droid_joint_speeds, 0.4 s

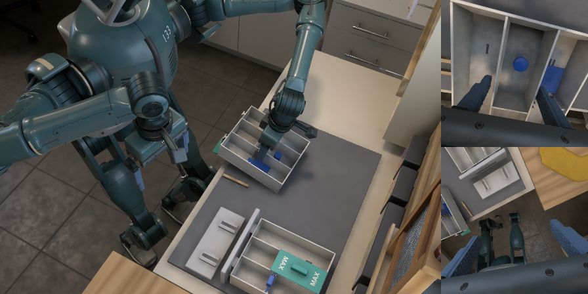R joints 135 47 -102 105 -55 101 -121, 379 -198 343, 0 1 -100, 0 -100 -1, 110. L joints 105 38 -117 107 -73 73 71, 398 154 72, -18 -3 -98, 18 -98 0, 72. Torso joints 367. Base. Camera 810 -496 1108, -40 44 -81, 73 68 0

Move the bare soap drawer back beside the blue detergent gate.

[0.00, 0.00, 0.00, 0.00, 0.00, 0.00, 0.00, 0.00, -0.01, -0.01, 0.00, -0.01, 0.00, 0.00, 0.00, 0.53, 0.000, 0.000, 0.000, 0.000]
